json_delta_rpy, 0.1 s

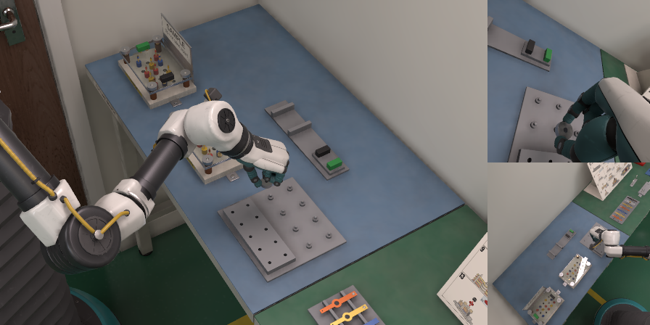R 398 -503 94, 0 0 -100, 72 -69 0, 8, tips 15 31 124, 16 64 125, 7 45 63, -10 43 56, -22 42 51. Base. Camera -387 -980 1145, 56 38 -74, 56 -83 -1

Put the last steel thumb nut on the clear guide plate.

{"arm": {"grip": 0.00}, "base": {"forward": -0.2, "left": -0.1, "turn_left": 0.1}}
